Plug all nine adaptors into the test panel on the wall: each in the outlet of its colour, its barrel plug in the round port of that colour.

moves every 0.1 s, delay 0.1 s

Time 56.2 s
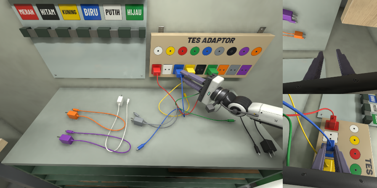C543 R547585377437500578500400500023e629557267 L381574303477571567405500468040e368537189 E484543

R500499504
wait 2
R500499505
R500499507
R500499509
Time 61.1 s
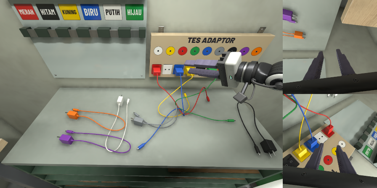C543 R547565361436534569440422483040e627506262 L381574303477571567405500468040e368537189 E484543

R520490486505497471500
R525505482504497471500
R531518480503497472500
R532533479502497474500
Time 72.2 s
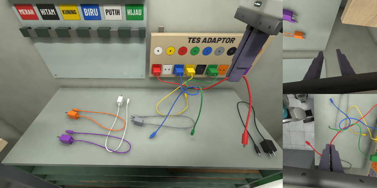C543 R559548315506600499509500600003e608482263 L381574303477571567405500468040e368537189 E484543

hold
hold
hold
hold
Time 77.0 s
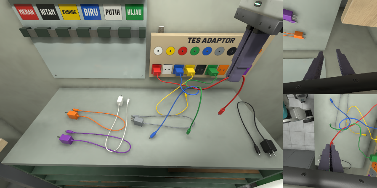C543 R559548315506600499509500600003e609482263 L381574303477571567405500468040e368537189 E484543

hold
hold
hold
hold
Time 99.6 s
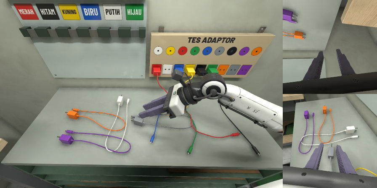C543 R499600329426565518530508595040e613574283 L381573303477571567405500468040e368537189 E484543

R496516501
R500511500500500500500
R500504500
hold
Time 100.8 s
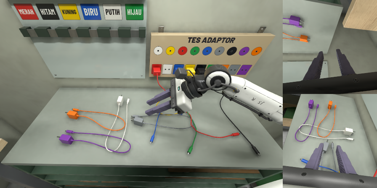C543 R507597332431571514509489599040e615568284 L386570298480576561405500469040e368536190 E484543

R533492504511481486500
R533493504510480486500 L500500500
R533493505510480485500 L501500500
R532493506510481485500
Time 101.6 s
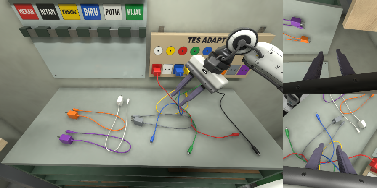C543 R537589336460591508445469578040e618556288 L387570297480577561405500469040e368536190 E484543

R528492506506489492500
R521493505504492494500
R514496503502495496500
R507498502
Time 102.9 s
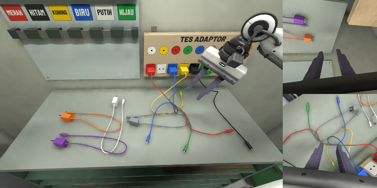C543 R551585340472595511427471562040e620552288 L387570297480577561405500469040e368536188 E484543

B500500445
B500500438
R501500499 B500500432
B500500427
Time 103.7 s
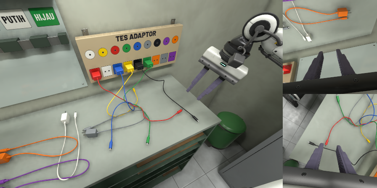C543 R551585340471595511427471562040e619551289 L387570297480577561405500469040e368536187 E484543

B500500427
B500500431
B500500437
L499499499 B500500445
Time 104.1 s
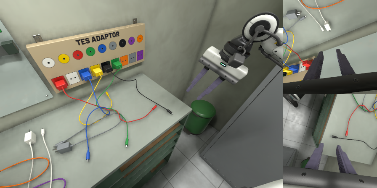C543 R551585340471595511427471562040e619551288 L387570297480577561405500469040e368536188 E484543

B500500454
R499500500 B500500463
B500500473
B500500483
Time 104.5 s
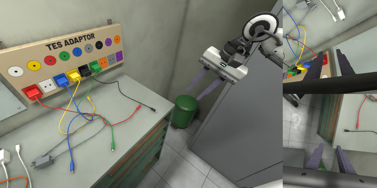C543 R551585340471595511427471562040e620551287 L387570297480577561405500469040e368536189 E484543

R499500501 L499500499
hold
R499500500
hold
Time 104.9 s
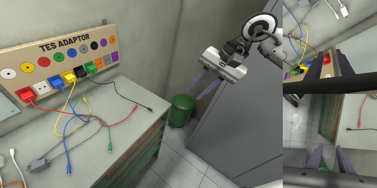C543 R551585340472595511427471562040e621552286 L387570297480577561405500469040e368536190 E484543

hold
E503500
E520500
E550500
E583500
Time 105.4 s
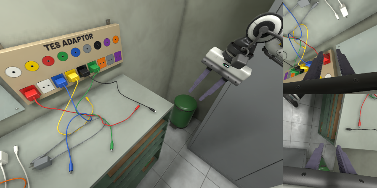C543 R556585337472595512430471565040e623552281 L390570302483577562404500473040e366536196 E487543

E608500
E616500
E605500
E577500
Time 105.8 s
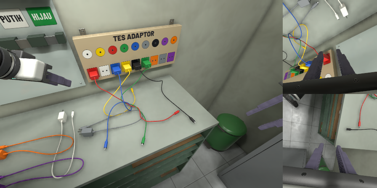C543 R598585302480595523465471589040e634552222 L432570342511577563402500518040e366536257 E512543

hold
hold
hold
hold
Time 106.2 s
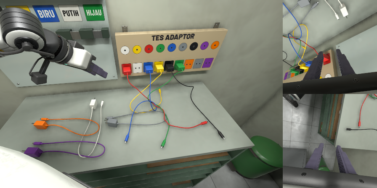C543 R611585281485595527484471594040e630552195 L457570354524577560407500537040e374536284 E524543

hold
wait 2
L500503498497496497500
L501506496494492493500
L502508494491487489500
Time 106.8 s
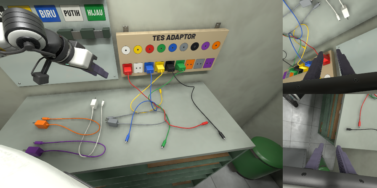C543 R611585281485595527484471594040e630552195 L457571353524578558406504534040e374536284 E524543

L502508492488482485500
L502506491487479484500
L502503491486478484500
L502502492485478485500
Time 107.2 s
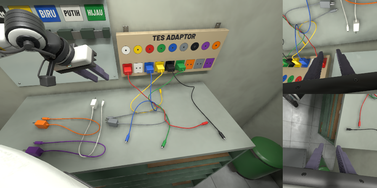C543 R611585281485595527484471594040e630552195 L458574350526582551404529504040e374536284 E524543

L502501493485478485500
L502500493485477485500
L501499492485477486500
L501499492485477487500
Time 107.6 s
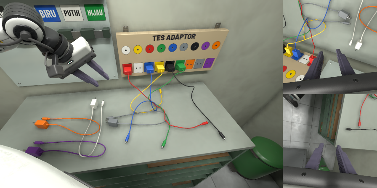C543 R611585281485595527484471594040e630552195 L459574346530586542419546464040e375536285 E524543

L501499493485476487500
L502499493485476488500
L501499493485476489500
L501499493485476489500
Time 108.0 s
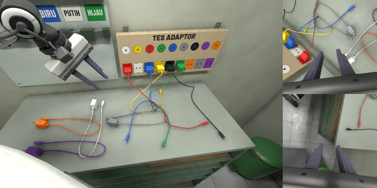C543 R611585281485595527484471594040e630552195 L460573343533588533448547428040e375536285 E524543

L502499494485476489500
L502500494484475490500
L501501494484475491500
L501501494484475491500
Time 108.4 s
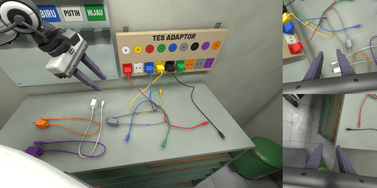C543 R611585281485595527484471594040e630552195 L461573340536590525486532406040e375536286 E524543

L501501494484475491500
L501502494484475492500
L501503494484475493500
L501504494483475493500
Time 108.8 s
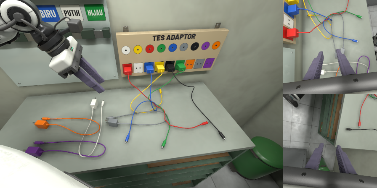C543 R611585281485595527484471594040e630552195 L461574338540590518526508404040e375536285 E524543

L501504495483475493500
L502505495484475494500
L502506495484475495500
L501506495483475495500
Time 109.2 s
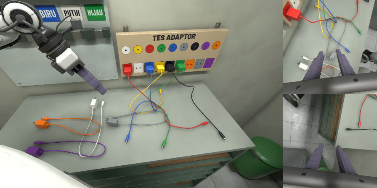C543 R611585281485595527484471594040e630552195 L462576335543589511560481422040e375536285 E524543

L501506496483475495500
L501508496483475496500
L501509496482475496500
L502509496482475496500
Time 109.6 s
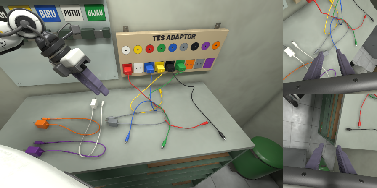C543 R611585281485595527484471594040e630552195 L462579333547588505581460458040e374536284 E524543

L501510496482475497500
L501510496482475498500
L501511497482475498500
L501512497482475498500
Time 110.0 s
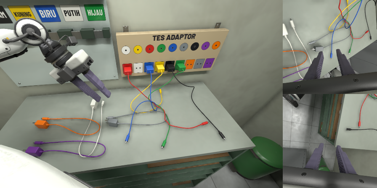C543 R611585281485595527484471594040e630552195 L463584332550587499586450503040e374537283 E524543

L502512497482475498500
L502513497482476499500
L501513497482476499500
L501513497482476499500
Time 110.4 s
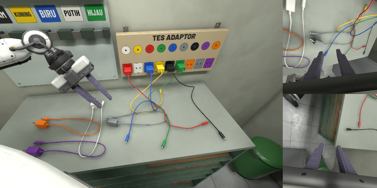C543 R611585281485595527484471594040e630552195 L464589330554584495575455548040e373537282 E524543

L501514498481476499500
L501514498481475500500
L501514498481476500500
L501514498481477500500
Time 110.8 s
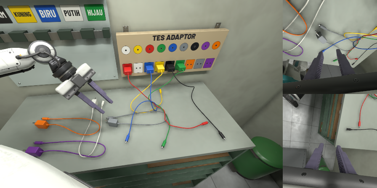C543 R611585281485595527484471594040e630552195 L464595329557582492550473583040e373537281 E524543

L501514499482477500500
L501513498485481500500
L501513498488486501500
L501515499494493501500
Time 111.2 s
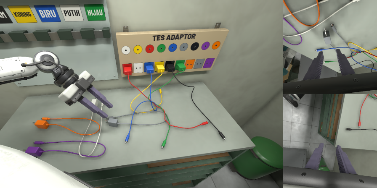C543 R611585281485595527484471594040e630552195 L464601329560579490521496598040e373537281 E524543

L500516499498498500500
L500509500
L500503500
hold
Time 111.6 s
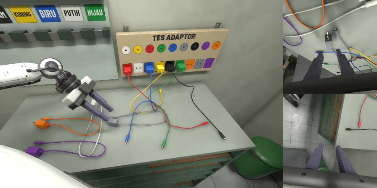C543 R611585281485595527484471594040e630552195 L465606328561579489517500599040e373538282 E524543

hold
L500491501
L501480503500499500500
L502468510501496499500
L504459518501493498500
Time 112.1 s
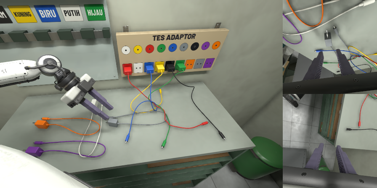C543 R611585281485595527484471594040e630552195 L465602329561579490516500599040e373538282 E524543

L505453524500490497500
L505452527500487496500
L505453527501487496500
L505455526501488497500
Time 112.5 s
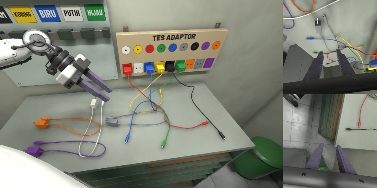C543 R611585281485595527484471594040e630552195 L466583339565576500501499600040e373537282 E524543

L504461524500490497500
L503468519500493498500
L501478513501496499500
L501486508501498499500
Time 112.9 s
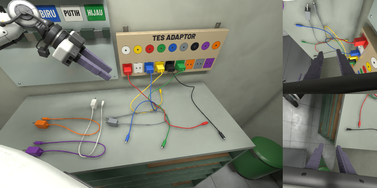C543 R611585281485595527484471594040e630552195 L468565349567574510486499599040e376538287 E524543

L501493504500499499500
hold
hold
B500500501
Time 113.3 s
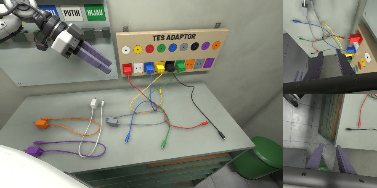C543 R611585281485595527484471594040e630552195 L468561351567573512484499599040e377538289 E524543

B500500506
B500500515
B500500527
R499500501 L499500500 B500500538
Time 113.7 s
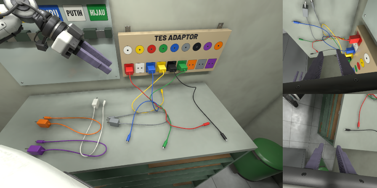C543 R611585281485595527484471594040e629552195 L468562351567573512484498599040e377538289 E524543

L498500500 B500500547
B500500555
L499500500500499500500 B500500563
B500500569
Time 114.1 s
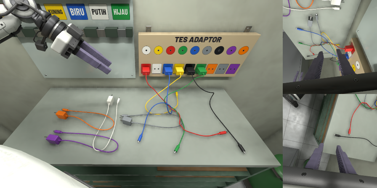C543 R611585281485595527484471594040e630552195 L468562351567573512484498599040e377538289 E524543

B500500573
R500500501 B500500576
B500500577
B500500577
